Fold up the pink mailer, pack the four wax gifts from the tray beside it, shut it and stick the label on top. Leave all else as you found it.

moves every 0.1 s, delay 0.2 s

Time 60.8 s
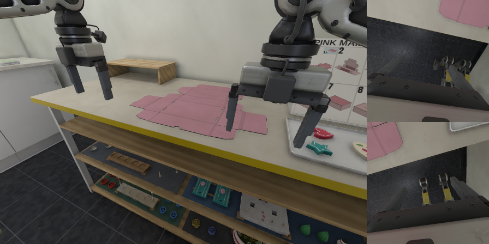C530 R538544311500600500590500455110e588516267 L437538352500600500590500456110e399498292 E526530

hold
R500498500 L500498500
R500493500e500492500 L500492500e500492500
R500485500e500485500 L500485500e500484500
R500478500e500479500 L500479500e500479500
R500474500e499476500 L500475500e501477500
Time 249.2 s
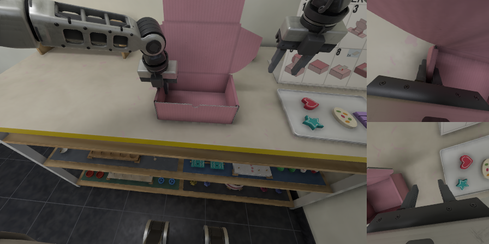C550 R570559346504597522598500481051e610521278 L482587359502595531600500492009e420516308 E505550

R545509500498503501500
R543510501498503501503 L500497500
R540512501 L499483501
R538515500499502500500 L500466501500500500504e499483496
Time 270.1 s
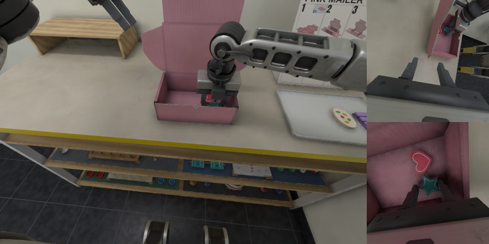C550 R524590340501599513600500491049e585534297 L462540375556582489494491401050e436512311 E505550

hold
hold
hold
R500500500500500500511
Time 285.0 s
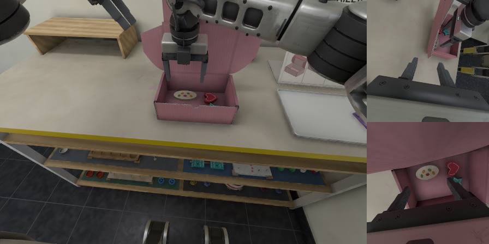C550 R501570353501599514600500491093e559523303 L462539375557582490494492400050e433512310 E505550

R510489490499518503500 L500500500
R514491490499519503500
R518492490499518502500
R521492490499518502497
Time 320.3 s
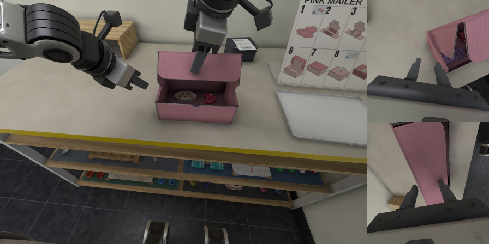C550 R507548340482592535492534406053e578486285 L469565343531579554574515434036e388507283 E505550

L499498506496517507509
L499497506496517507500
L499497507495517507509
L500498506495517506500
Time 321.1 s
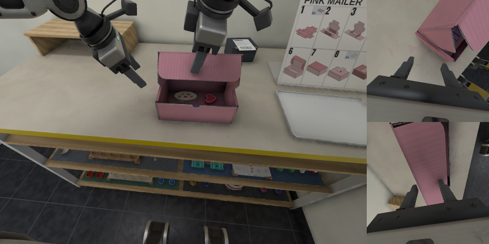C550 R507548340482592535492534406053e578486285 L469564348535590524529514405069e395506289 E505550

L513509504494517503508
L518513503493517502500
L520515501493515502504
R500501501 L518512501495511501500
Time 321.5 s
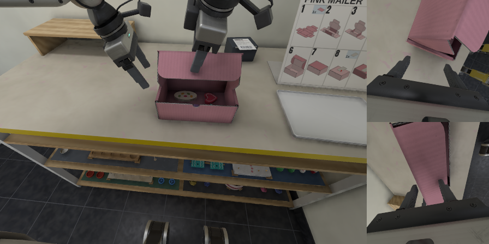C550 R507548340482592535491534406053e578486285 L475567350535593506504505400086e403507297 E505550

L511508501497507500500
hold
hold
L500500500
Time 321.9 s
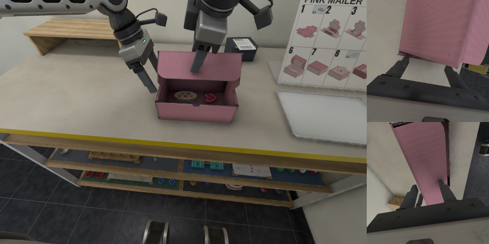C550 R507548340482592535491534406053e578486285 L480570350534594497492500400090e409510302 E505550

hold
L500504501
L501510503
L501513503e504502503
L501512502
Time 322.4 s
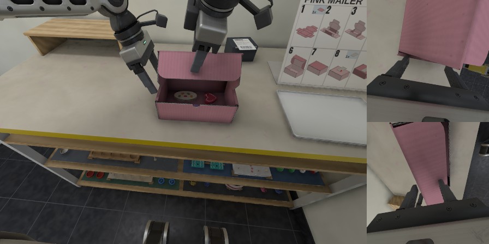C550 R507548340482592535492534406053e578486285 L480572351535594497492500400090e410511302 E505550

L500508501
hold
hold
R500507499503499500500
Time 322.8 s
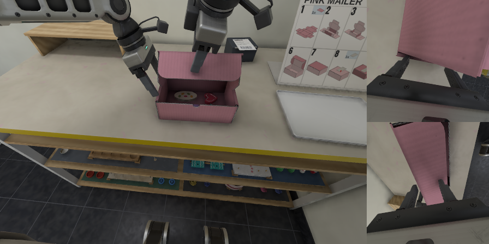C550 R507548341482592535492534406053e578486285 L480574351535594498492500400090e410511303 E505550

R501513498506499499500
R501517499510500499500
R501517499512500499500e496490494
R500511499508500499500
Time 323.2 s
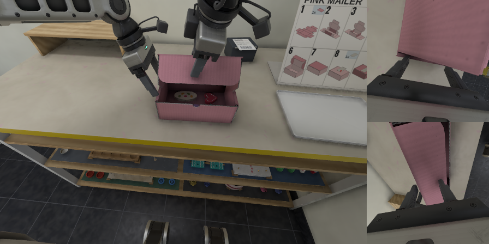C550 R507551340483590540493540409053e579486285 L480574351535593497492500400090e410511303 E505550

hold
hold
hold
R500508502506500500500
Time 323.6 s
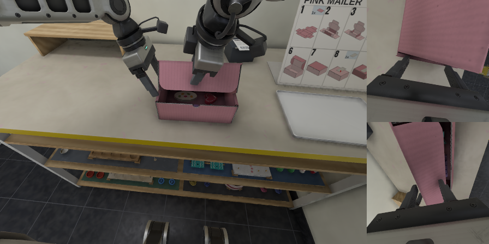C550 R507555339483586549493548413053e577483283 L480575351535593497492500400090e410511303 E505550

R500514502511500499500
R500516500512500499500
R500514501510500499500
R500509501506500499500
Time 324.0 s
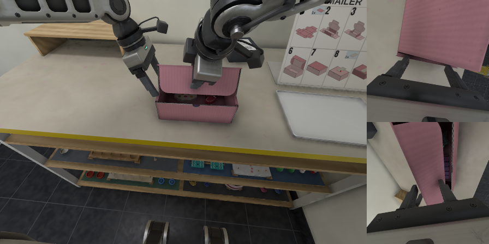C550 R507558339484580557493557418053e576482283 L480575351535593498492500400090e410511303 E505550

hold
hold
hold
R500505499505501500500
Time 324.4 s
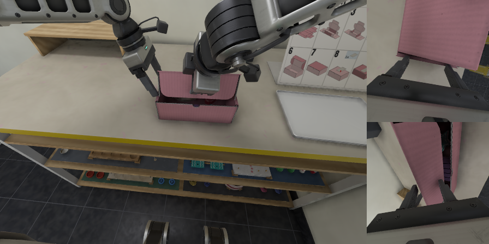C550 R507561338485576563494563422053e574482283 L480575351535593497492500400090e410511303 E505550

R500509495509501499500
R500511494509500499500
R500511495506500500500e493504505
R500508497503500500500
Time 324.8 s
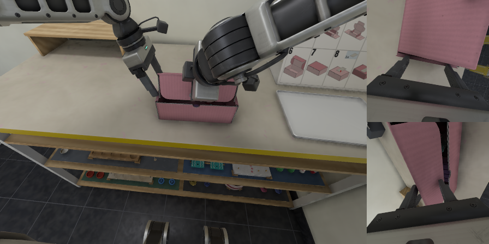C550 R507564336486570570494570429054e572483285 L480575351536593497492500400090e410511303 E505550

hold
hold
hold
R500501497493500500500
R500502493486500501500
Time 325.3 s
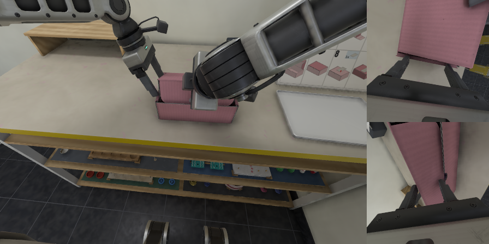C550 R507566335485568572494572431054e571484286 L480574351535593497492500400090e410511303 E505550

R500502493483500502500
R500504494482500502500
R499506495481500501500
R498509495481500501500
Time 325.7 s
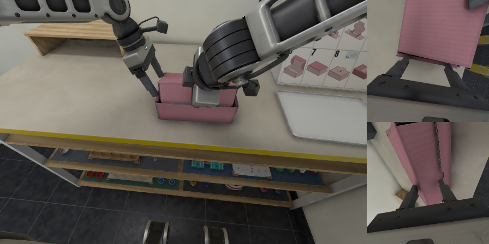C550 R507566333484580558493557418053e574482284 L480574351535593497492500400090e410511303 E505550

R499511496482500502500
R499512497484500502500
R499508499490500501500
R500504500496500500500
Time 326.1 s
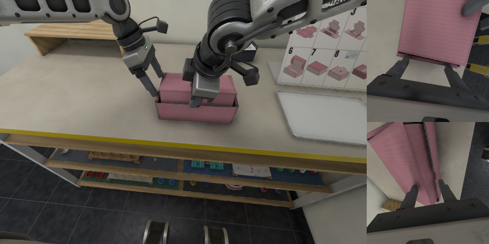C550 R507569331482592534492533406053e577489287 L480574351535593497492500400090e410511303 E505550

R500502501
hold
R500503501499500500500
R500507501496500500500
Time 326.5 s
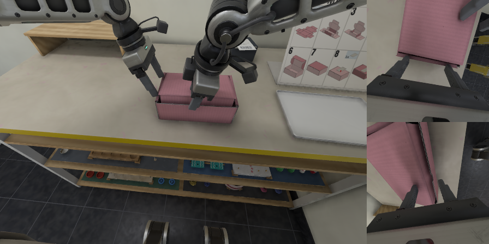C550 R507570330482594529492528404053e577490288 L480574351535593497492500400090e410511303 E505550

R500510500493500500500e499508505
R501510500493500500500
R501509500494500500500
R500509501
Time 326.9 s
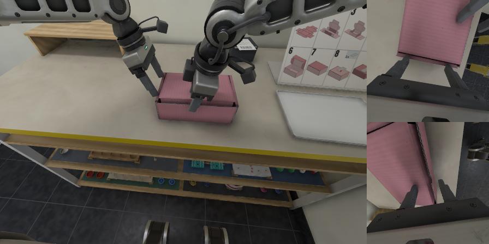C550 R507573330481596522492520402053e577492290 L480574351535593497492500400090e410511303 E505550

R500509501
R500506501
hold
hold
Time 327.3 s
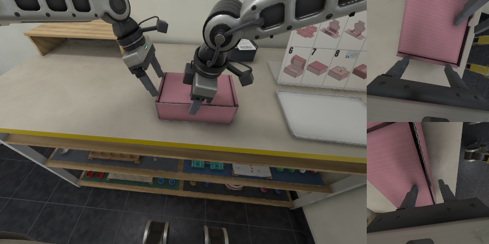C550 R507575330481596519492518402053e576494291 L480574351535593497492500400090e410511303 E505550

R501485500503501498500
R504466501506501496496
R510459508509499495500 L499507500
R519465516510497495500
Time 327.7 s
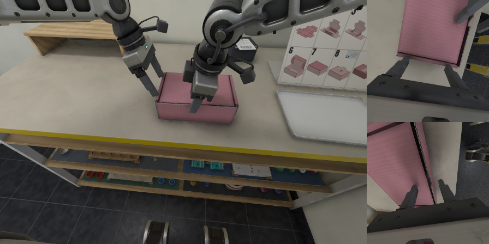C550 R507571330483596522492521403051e576492290 L480574351535593497492500400090e410511303 E505550

R526476524509495496500e514491487
R530485530509494496495
R531492533508494496500
R531495533508494497500
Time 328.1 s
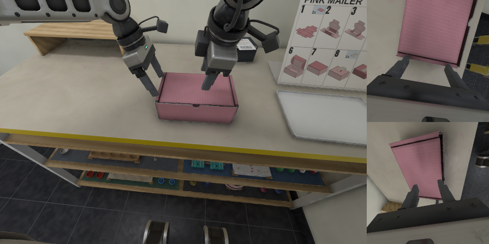C550 R518557339488592536500537407044e582485283 L480574351535593497492500400090e410511303 E505550

R530498533508494498500
R529499534508494498496
R529499535509495499500
R530498536509497499497
